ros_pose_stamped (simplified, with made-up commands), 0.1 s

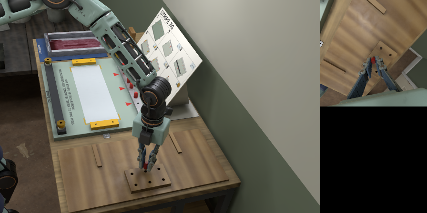R 551 -288 61, 0 -1 -100, 78 -63 0, 14. Base. Camera 241 -1023 943, 32 71 -63, 94 -32 12
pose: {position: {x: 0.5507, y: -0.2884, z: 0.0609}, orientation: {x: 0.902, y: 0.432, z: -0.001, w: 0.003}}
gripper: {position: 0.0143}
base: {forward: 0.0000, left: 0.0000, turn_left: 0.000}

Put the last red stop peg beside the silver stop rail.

pose: {position: {x: 0.5534, y: -0.2777, z: 0.0940}, orientation: {x: 0.902, y: 0.432, z: -0.001, w: 0.003}}
gripper: {position: 0.0000}
